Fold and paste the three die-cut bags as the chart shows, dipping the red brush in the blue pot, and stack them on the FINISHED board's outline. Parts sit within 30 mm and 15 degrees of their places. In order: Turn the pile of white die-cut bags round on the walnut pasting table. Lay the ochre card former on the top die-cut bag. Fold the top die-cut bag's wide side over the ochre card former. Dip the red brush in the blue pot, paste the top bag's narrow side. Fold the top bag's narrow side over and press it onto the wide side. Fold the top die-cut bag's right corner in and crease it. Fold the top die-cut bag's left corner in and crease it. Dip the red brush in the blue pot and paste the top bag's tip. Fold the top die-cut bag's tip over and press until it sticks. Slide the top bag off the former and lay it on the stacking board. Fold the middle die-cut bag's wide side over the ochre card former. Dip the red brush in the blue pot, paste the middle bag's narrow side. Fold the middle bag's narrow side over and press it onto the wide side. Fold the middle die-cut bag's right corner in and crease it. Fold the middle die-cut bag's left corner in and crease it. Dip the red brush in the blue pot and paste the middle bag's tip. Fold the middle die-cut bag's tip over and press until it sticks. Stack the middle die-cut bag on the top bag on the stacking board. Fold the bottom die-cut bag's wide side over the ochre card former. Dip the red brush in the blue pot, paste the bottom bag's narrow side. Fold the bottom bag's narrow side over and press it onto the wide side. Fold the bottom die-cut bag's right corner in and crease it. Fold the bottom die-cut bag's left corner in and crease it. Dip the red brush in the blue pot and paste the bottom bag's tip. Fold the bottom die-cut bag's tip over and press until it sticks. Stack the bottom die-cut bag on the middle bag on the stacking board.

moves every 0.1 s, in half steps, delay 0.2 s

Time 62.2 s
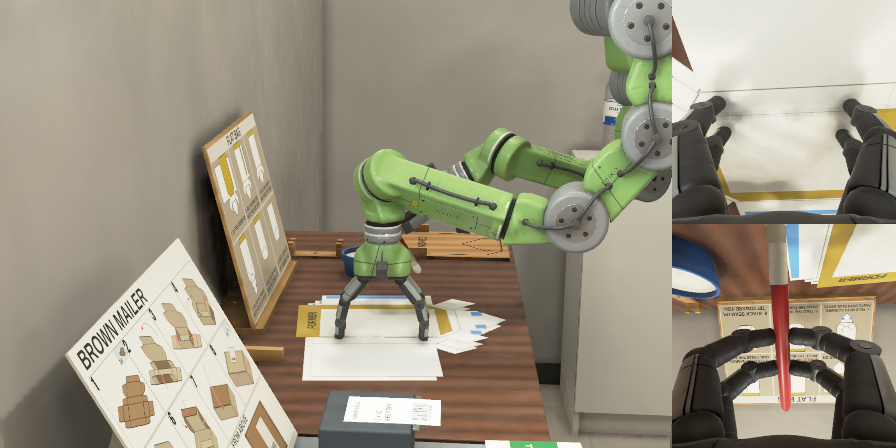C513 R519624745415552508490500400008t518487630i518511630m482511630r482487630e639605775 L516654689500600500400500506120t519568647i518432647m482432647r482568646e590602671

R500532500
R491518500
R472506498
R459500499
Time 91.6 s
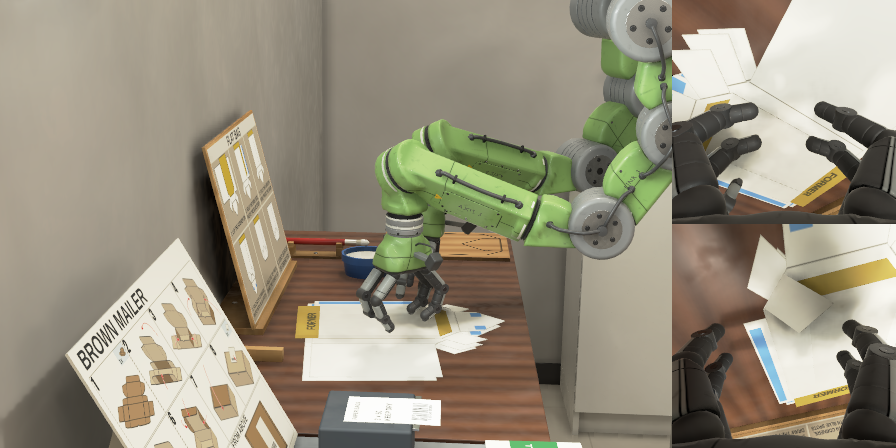C513 R532647728487598488487486402121t518431647i518568647m482568647r482432647e611600761 L525648682499600504418502443050t518534636i518469631m482469631r482531631e599604668

R488500503503464497500 L519500493502462501500t500498495r500503501
R485500500503464499500 L519500493502462501500t500492495i500508497m500508497r500493497
R485502500503462499500 L519500491502462501500t500501499i500499500m500499500r500501500
R487504501503462499500 L519500491502462501500t500500498i500498500
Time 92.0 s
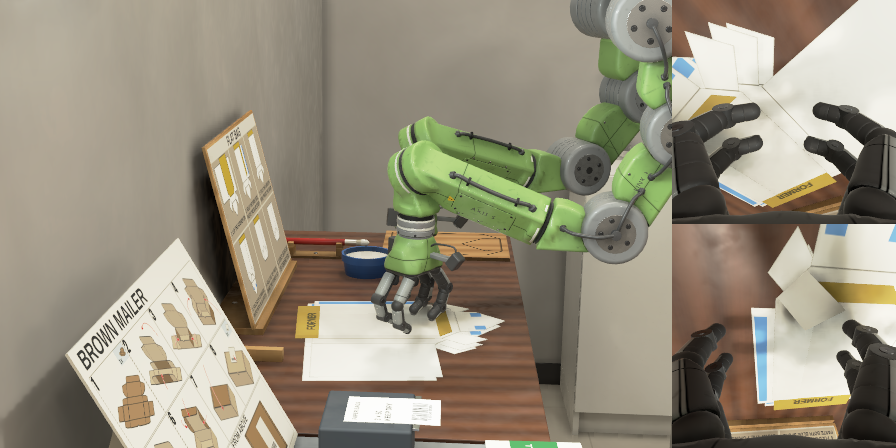C513 R530647729493599487514488402120t518432647i518568647m482568647r482432647e606599760 L528648680497600505437502422047t518533634i518470631m482471631r482529631e604605667

R486502502504464500500 L521500492502462501500t500500498
R487500501504464500500 L520500496502462501500
R485502500504462500500 L522502501502462501500
R485502500504462500500 L523504504502462501500
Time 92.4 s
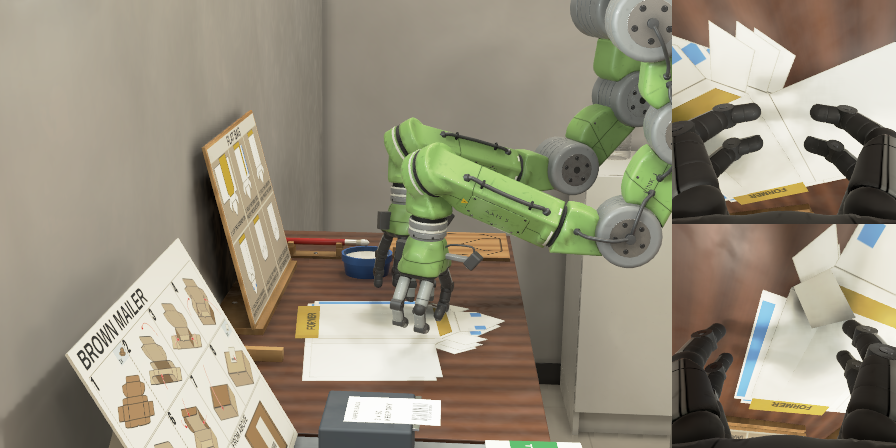C513 R526648729497599488541490409120t518432647i518568647m482568647r482432647e601598759 L532648678495600505462503408044t518530631i518471630m482471631r482529630e609606666

R487502501504464500500 L521504503501462503500
R487502501504464502500 L520504505501462503500
R485502500504464502500 L522504505501462503500
R487502501504462502500 L523504504501462503500
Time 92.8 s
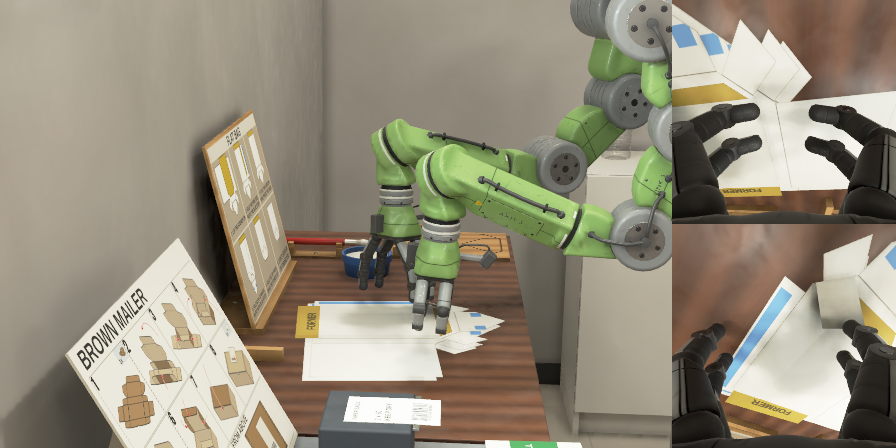C513 R523648729501600491564493424120t518432647i518568647m482568647r482432647e595598757 L536649678492600505489504401044t518530630i518470630m482470631r482530630e614607666

R487500501504462502500 L523504504501462503500
R487502501504464502500 L522506505501462503500
R485502500504464502500 L522506505501462503500
R487502501504464502500 L522504505501462503500
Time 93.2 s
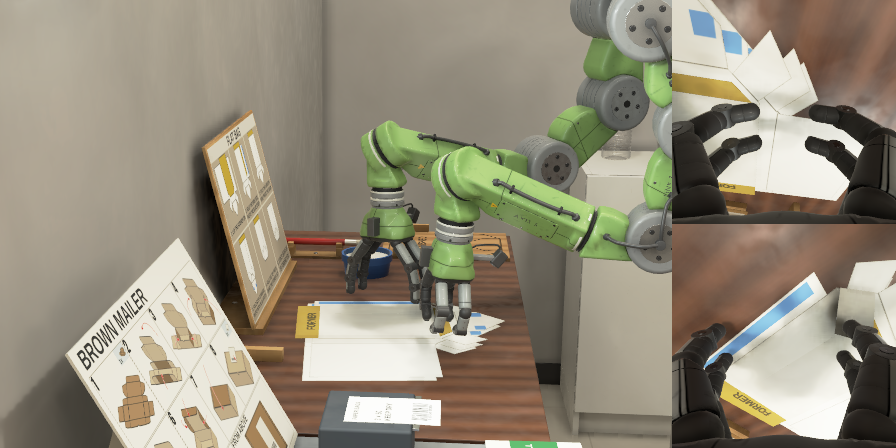C513 R520649729502600494583495445120t518432647i518568647m482568647r482432647e591597756 L540650679489599503517505402044t518530630i518470630m482470631r482530630e620608665

R487500501504462502500 L522504505501462503500
R487502501503462503500 L523506508501462503500
R487502501503464503500 L523506508499462502500
R487502501503464503500 L523506508499462502500
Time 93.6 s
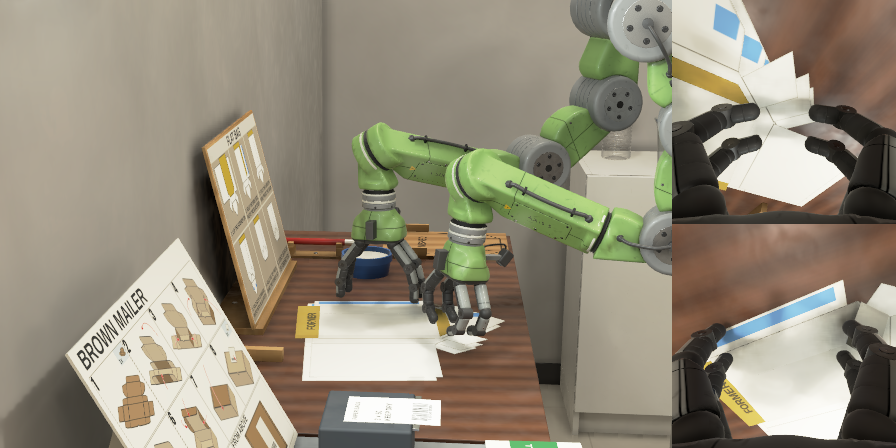C513 R516650729502600497595497469120t518432647i518568647m482568647r482432647e587597754 L544651680487599500544506410044t518530630i518470630m482470631r482530630e625608663

R487500501503464503500 L521504507501462503500
R491508500503474503500 L521506507501462503500
R497516501501488503500 L521506507499462502500
R502518501 L517510506500472500500
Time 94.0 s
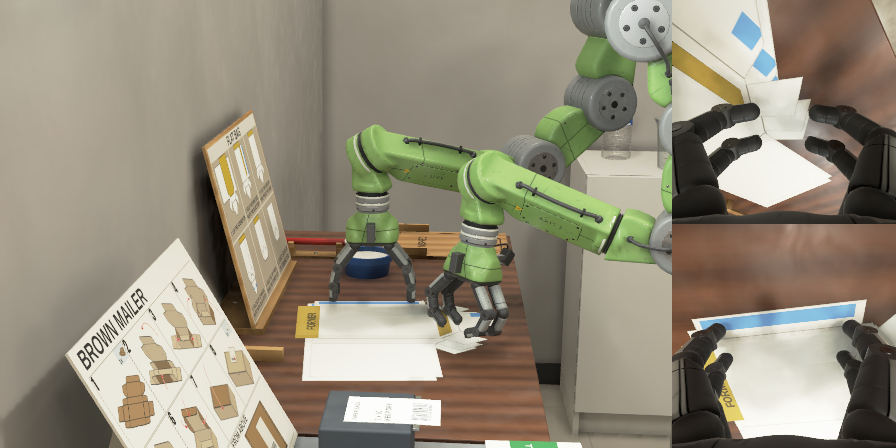C513 R513650729501600500600499496120t518432647i518568647m482568647r482432647e585597753 L549653682486599496567507426044t518530630i518470630m482470631r482530630e629608660

R502514501 L507518503500488500500
R502510501 L501520503
L501514503
L499508502
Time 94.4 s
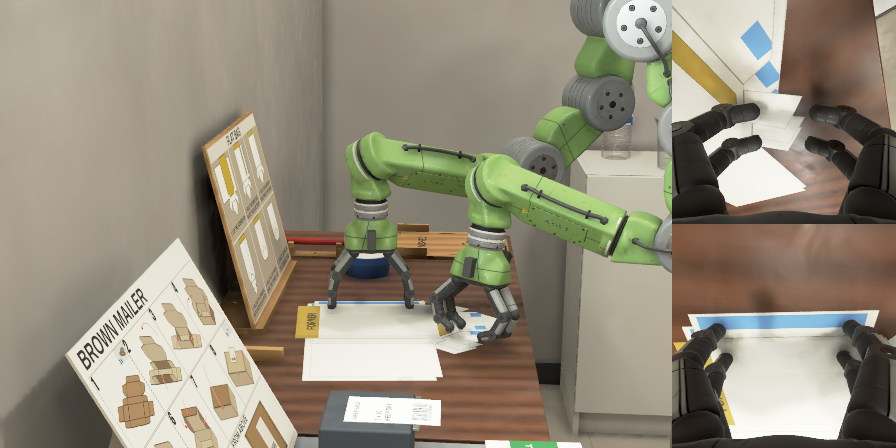C513 R512653729500600500600500502120t518432647i518568647m482569646r482432647e585598753 L552655683486599493581507441044t518530630i518470630m482470631r482530630e630608658

hold
Lt500500501
Rm500498501
hold
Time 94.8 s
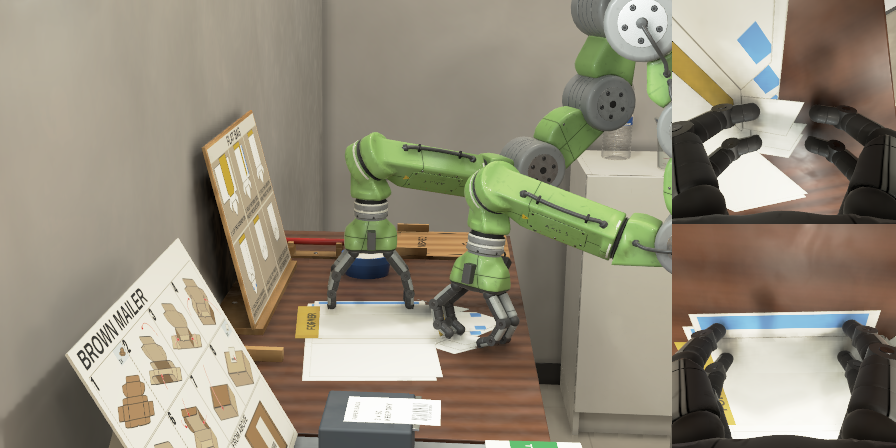C513 R512654729500600500600500502120t518432647i518568647m482569646r482432647e585598753 L552657683486599493580507441044t518530630i518470630m482470631r482530630e630608658

L497500501t500500502
Rr500499499 L491500505
L490502507
L492502507
L495496506505500509500
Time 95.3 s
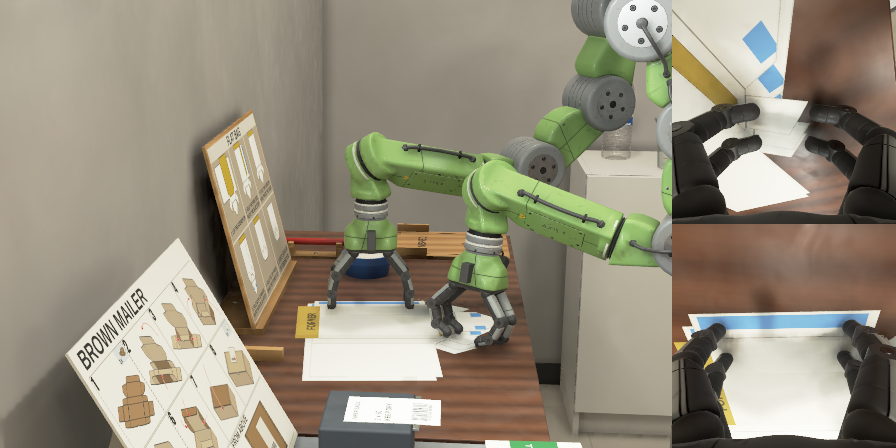C513 R512653729500600500600500502119t518432647i518568647m482569646r482432647e585598753 L551657683486599493580507441044t518530631i518470630m482470631r482530630e629608659

Rm500497501r500499500 L498490504513500519500
L502486501516500523500
L502484501511498518500
L501484503507500510500
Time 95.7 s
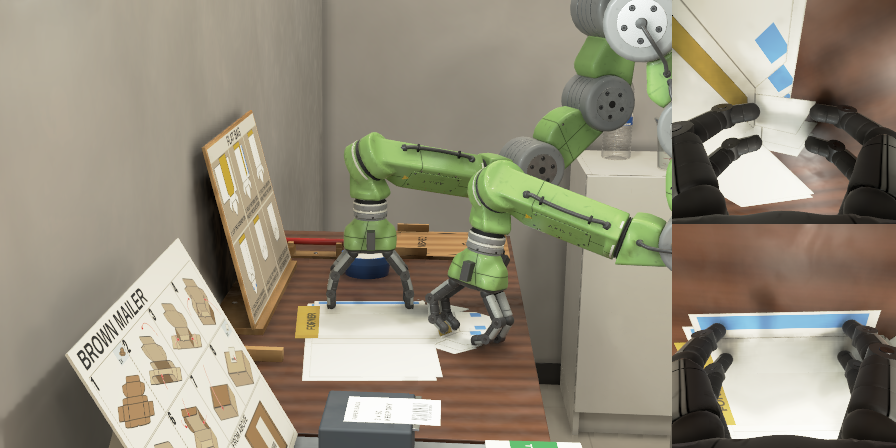C513 R512654729500600500600500502119t518432647i518568647m482569646r482432646e585598753 L550656685479598499579516442045t518531632i518470630m482470631r482530630e632608658

Rr500500501 L498486505503500503500t500498499
Rm500497501 L495484506
L491480509498500499500t500497498
L489476515497500497500
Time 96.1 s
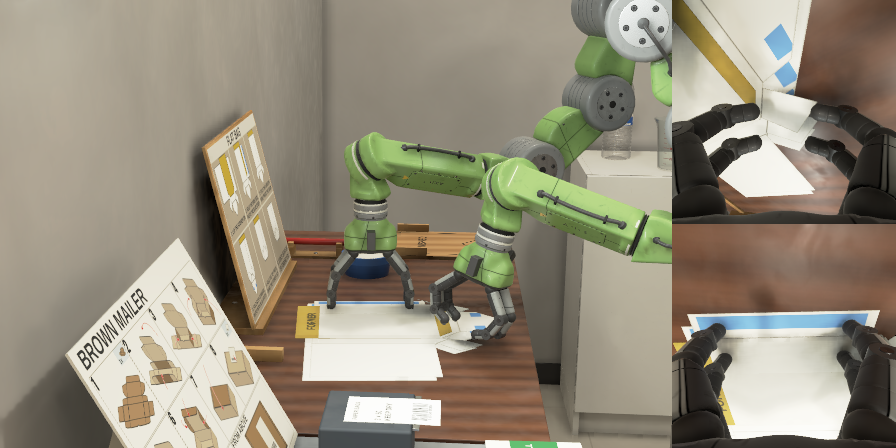C513 R512653729500600500600500502119t518432647i518568647m482568647r482431646e585598753 L549653685473596503578524443046t518532632i518470630m482470631r482530630e637606656

Rr500501500 L486476516497500497500t500496498
L484478517496500494500t500496499
Rr500503501 L481480518494500493500
Rr500503501 L478484521494502493500
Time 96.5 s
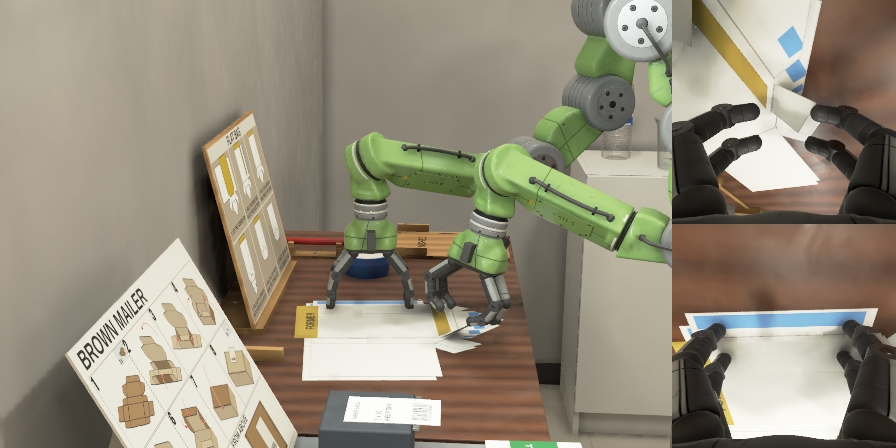C513 R512653729500600500600500502119t518432647i518568647m482568646r482430646e585598753 L547648687475597501579521442045t518531630i518470630m482470631r482530630e632607657

L472488523495506496500
Rr500504501 L471494524497508497500
L476496524497508497500t500501501
L480504526499508497500t500502501
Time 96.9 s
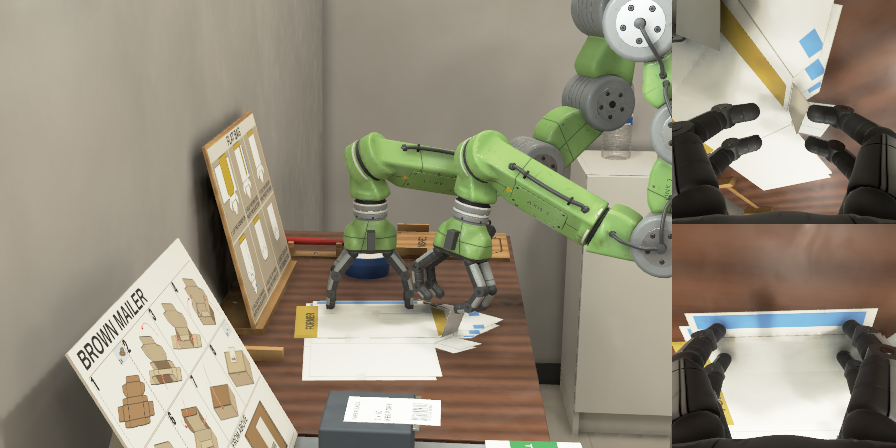C513 R512654729500600500600500502119t518432647i518568647m482568646r482431646e585598753 L542645691479598499578516439042t518528630i518470630m482470631r482530630e622609661

L479514528500510500500
Rm500496501r500504501 L480522526501510503500
L482528520503508503500
L485526518505506504500
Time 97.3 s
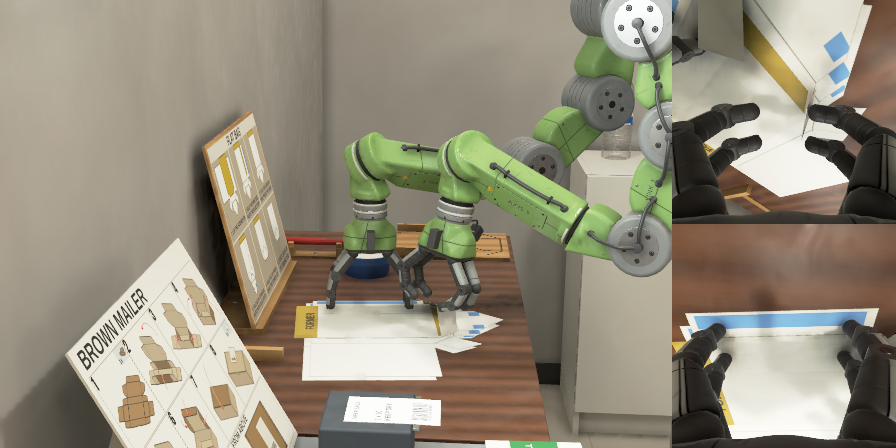C513 R512654729500600500600500502119t518432647i518568647m482569646r482431646e585598753 L537646697480598499574514434043t518529631i518470630m482470631r482530630e615609664

L487522514506504507500
Rm500495502r500505501 L491520511
L498520505
L501514503
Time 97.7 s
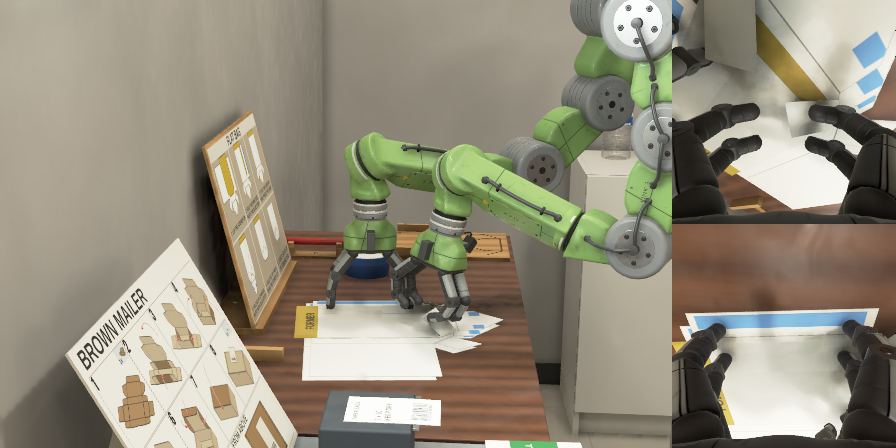C513 R512654729500600500600500502119t518432647i518568647m482569646r482431646e585598753 L534652701477597503570518431043t518529631i518470630m482470631r482530630e614610665

hold
L500500500
hold
hold
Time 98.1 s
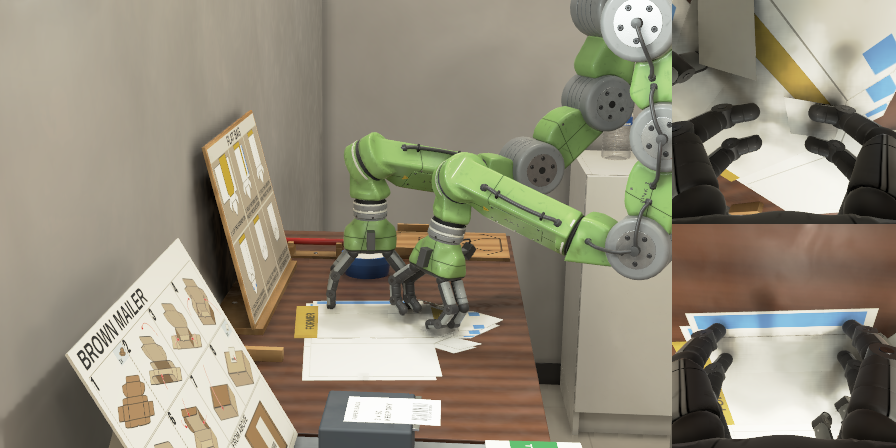C513 R512654729500600500600500502119t518432647i518568647m482569646r482432646e585598753 L533654701477597503570519431043t518529631i518470630m482470631r482530630e614611664

R504508500m500494502r500504502 L503500473499498502500
R504512500 L505502450
L507510459499498502500
L502518486
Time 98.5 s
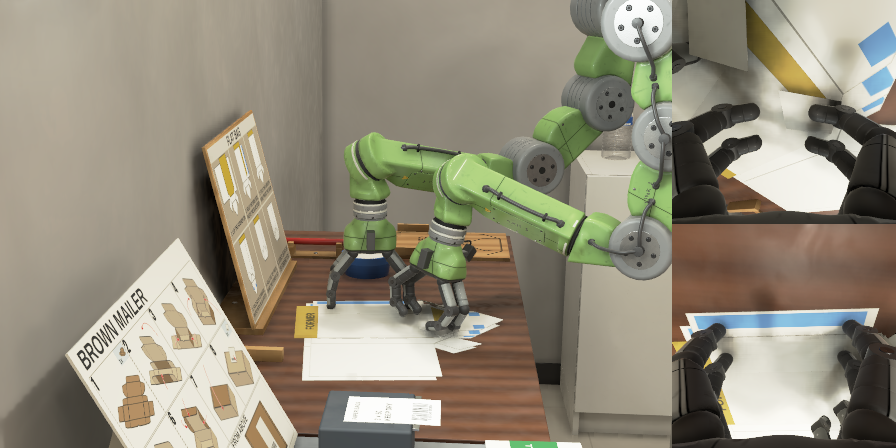C513 R512654729500600500600500502119t518432647i518568647m482569646r482432647e585598753 L533655697476597502571519432043t518529631i518470630m482470631r482530630e616610664

L501518498t500502501
hold
Lt500504504
Lt500505505
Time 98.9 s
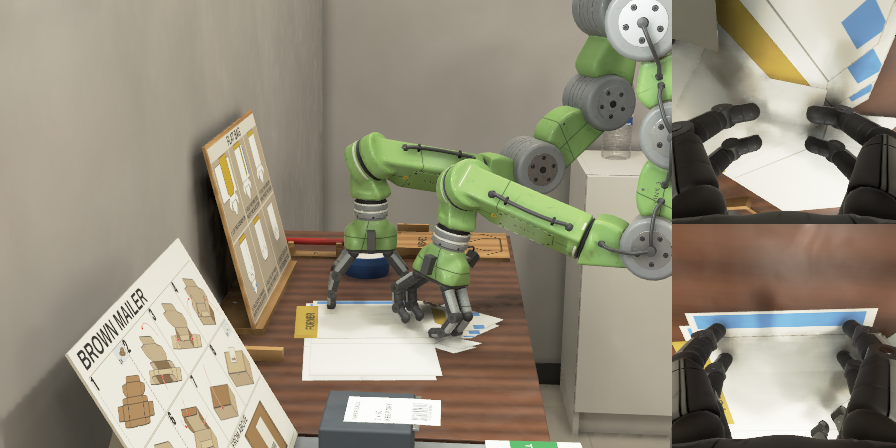C513 R512654729500600499600500502119t518432647i518568647m482568647r482432647e585598753 L534656694476597502571519432041t518527627i518470630m482470631r482530630e618610663

Lt500505506
Rr500505501 Lt500506506
Rm500494502 Lt500506507
R504510502 L501512498t500507507
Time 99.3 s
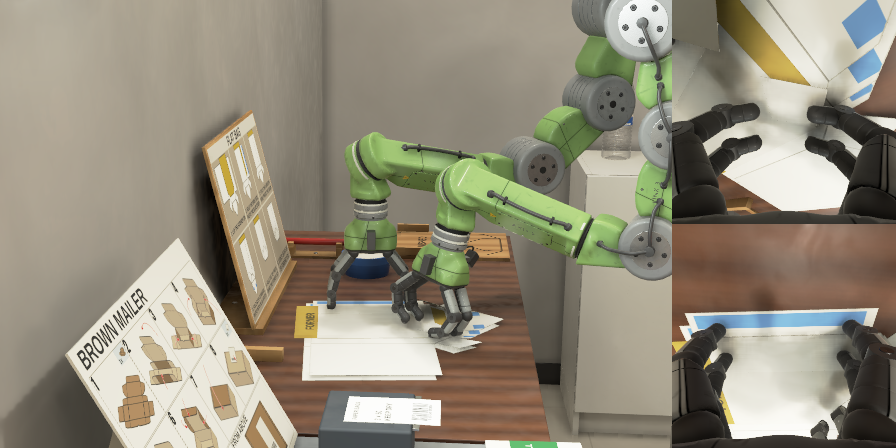C513 R512654729500600499600500502119t518432647i518568647m482568647r482432647e585598753 L534656694476597502571519432042t518528628i518470630m482470631r482530630e618610663

R504502500 L501500498t500507507
R504492502r500505501 L501490498t500508506
R502492501m500494501 L501490498t500508505
Rm500498500r500501500 Lt500505502
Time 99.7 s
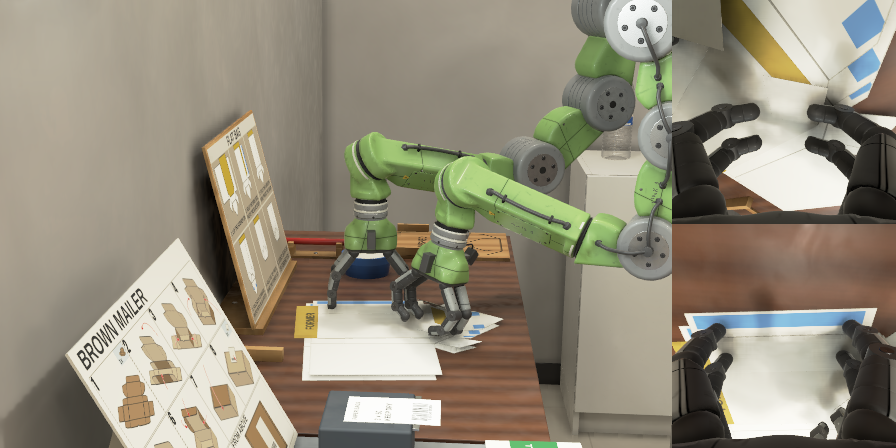C513 R512653729500600500600500502119t518432647i518568647m482567647r482433647e585598753 L534655694477597502571519432043t519529632i518470630m482470631r482530630e618610663

Rm500504499r500497500
Rr500496499 Lt500501499
Rm500504499 Lt500500499
Rm500502499 Lt500499498
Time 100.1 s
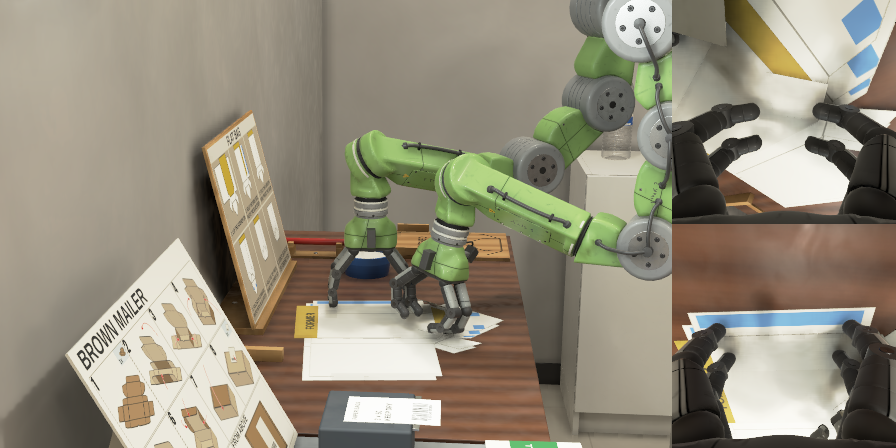C513 R512652729500600500600500501119t518432647i518568647m482565648r482434647e585598753 L534654694476597502571519432048t519534634i518470630m482470631r482530630e618610663

R502498501 Lt500497498
Lt500496498
Lt500497498
hold
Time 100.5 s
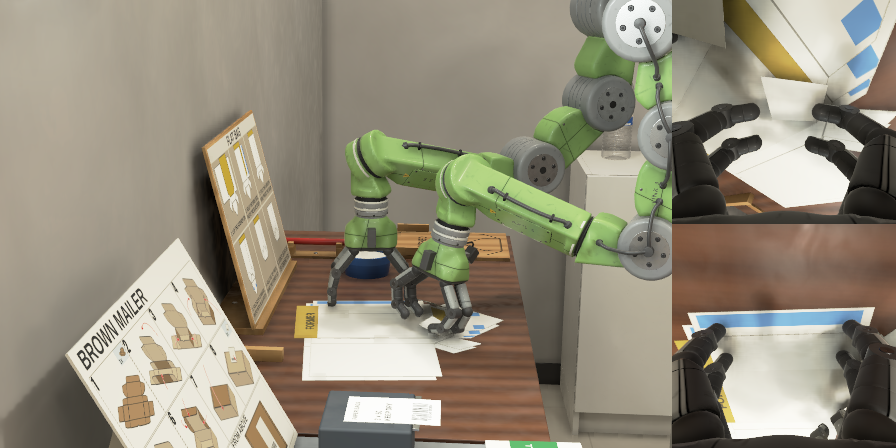C513 R512652729500600500600500501120t518432647i518568647m482567647r482432646e585598753 L534654694476597502571519432046t519532632i518470630m482470631r482530630e618610663

hold
hold
R502500501
hold
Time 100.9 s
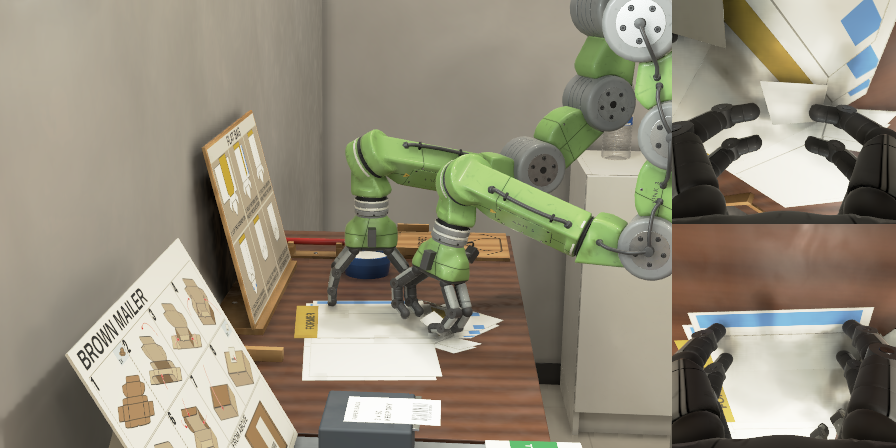C513 R512652729500600500600500501120t518432647i518568647m482568647r482432646e585598753 L534654694476597502571519432044t518530631i518470630m482470631r482530630e618610663

R502494501t500506500i500495500m500495500r500505500 L502494501
R503484499t500511500i500490500m500489500r500511500 L502482501
R502468505t500511500i500489500m500488500r500512500 L496470485499500497500
R498450519t500508500i500489500m500488500r500512500 L484462453501500494500
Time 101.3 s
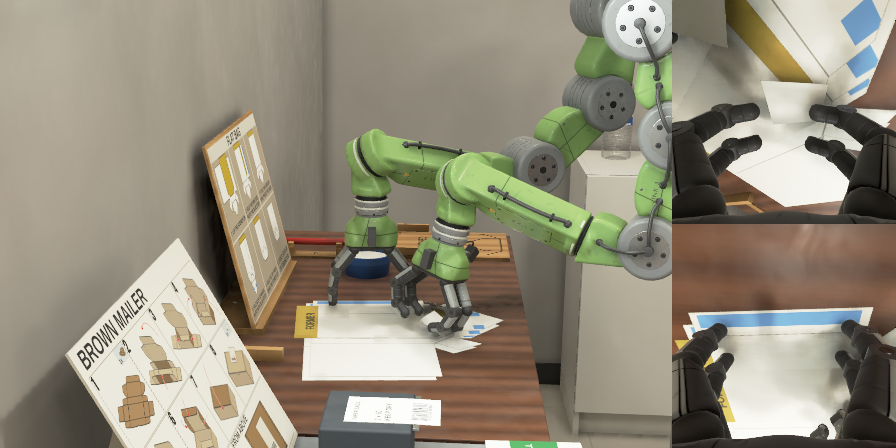C513 R512652729500600500600500501113t518436647i518565647m482564647r482435647e585597753 L534653694476597502571519432044t518530631i518470630m482470631r482530630e618610663

R494446532500506500500t500505500i500489500m500488500r500512500 L476464428502502490500
R492452542500516500500t500504500i500489500m500488499r500512499e488490512 L478476413501502487500
R493464550501526498500t500505500i500489496m500488494r500512494 L484486409500502485500
R493474558501532498500t500507500i500488491m500488488r500513488 L490492406500500485500
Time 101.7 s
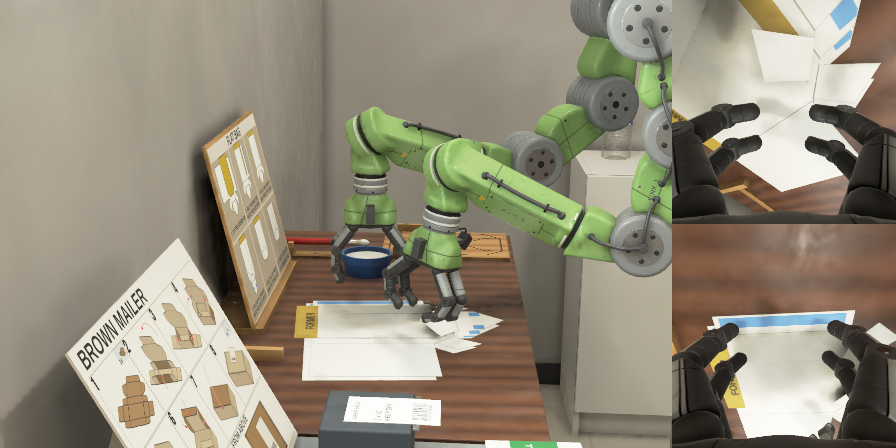C513 R512642734500600500600500498088t518447647i518551647m482549647r482451646e585595754 L530646683481598503571516432044t518530631i518470630m482470631r482530630e614609665

R497484565500536500500t500509498i500487486m500488486r500512486 L493498403499500487500
R497492569500538500500t500509494i500488488m500489490r500511490 L495498404499502487500
R498498572500538500500t500509491i500490492m500495495r500503495 L498498422500502489500
R498498573500538500500t500509488i500497497m500498498r500503498 L499498458
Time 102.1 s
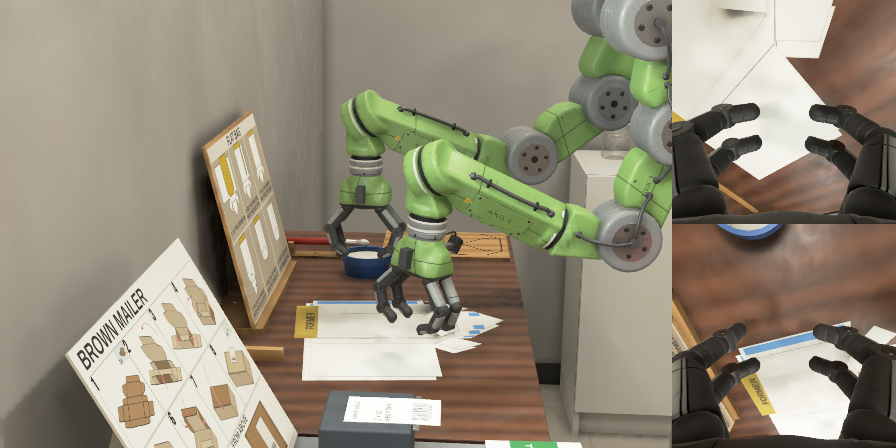C513 R510637747500600500597500474062t518456646i518534635m482532634r482468633e584594758 L528645663491599505572510431044t518530631i518470630m482470631r482530630e607608666

R498496573500538500500t500511489i500497499m500497499r500503499
R498496573502538501500t500509493r500503500
R498498573502538501500t500505500i500497499m500497499r500503499
R496498573500538500500t500503503i500487495m500488496r500512496
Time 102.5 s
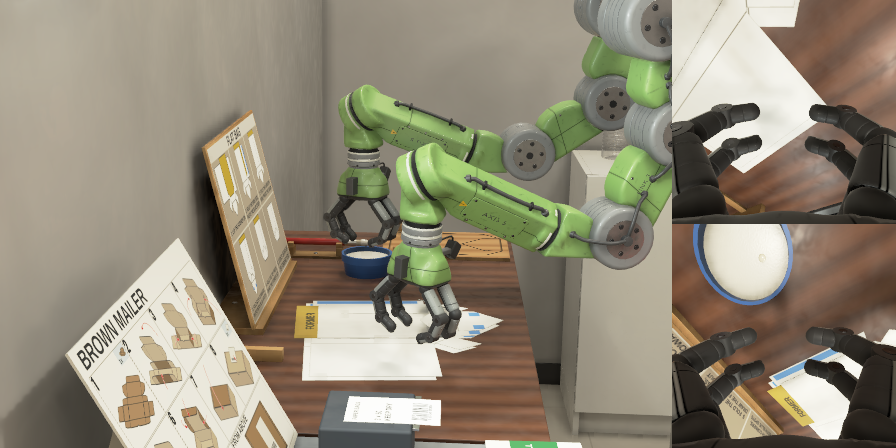C513 R509637762500600499585500448042t518469632i518528631m482528630r482472630e584593763 L527644655495600506572508431044t518530631i518470630m482470631r482530630e603606665

R491498573500538500500t500496501i500500501m500500501r500501501
R488498569503538499500t500502498i500503502
R483498567502538501500i500506502r500495502
R479500565502538501500
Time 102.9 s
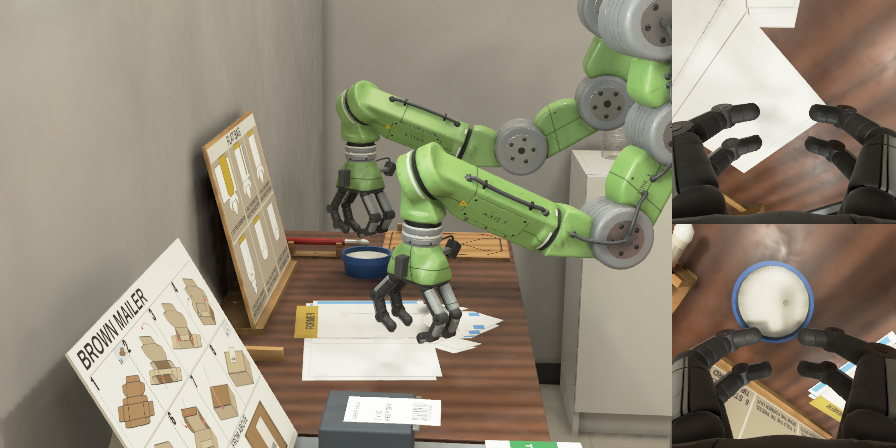C513 R507637778500600499567499426035t518471633i518522629m482522629r482478629e582591769 L528644655495600505572507431044t518530631i518470630m482470631r482530630e603606665

R476500564502538501500m500501500
R472500562500538500500
R467500560500538500500
R461502557502538501500
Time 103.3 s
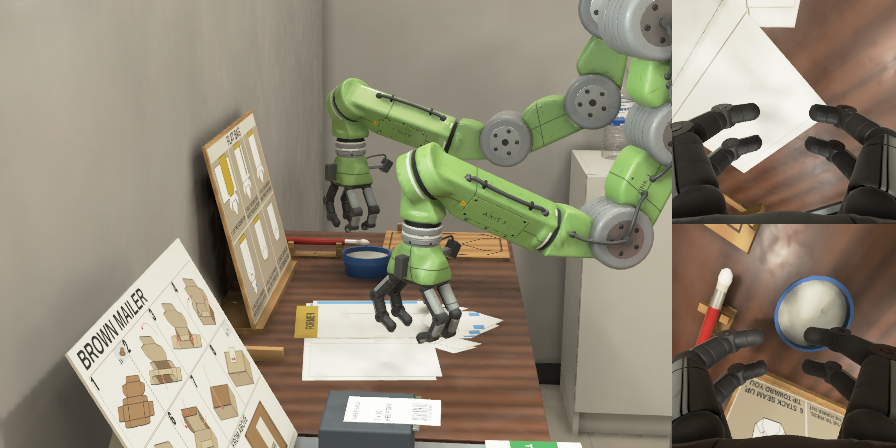C513 R502637792500600500544500410036t518474631i518526630m482526631r482474631e577589774 L527644655495600505572507431044t518530631i518470630m482470631r482530630e603606665

R457502555501538503500
R457502555501538503500
R456502555502538501500
R454502554502538501500
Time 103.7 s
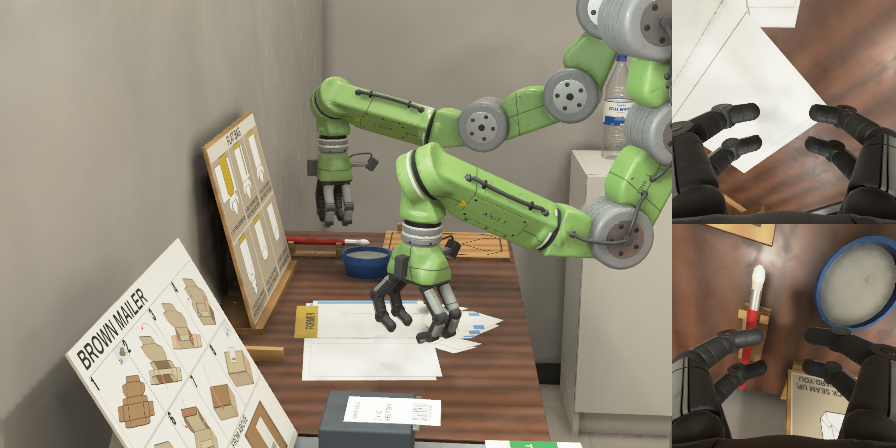C513 R495638803501600499520499402036t518474631i518526630m482526631r482474631e568583781 L527644655495600505572507431044t518530631i518470630m482470631r482530630e603606665

R462500544501530503500
R484498521501514503500
R498498504 L503500499
hold
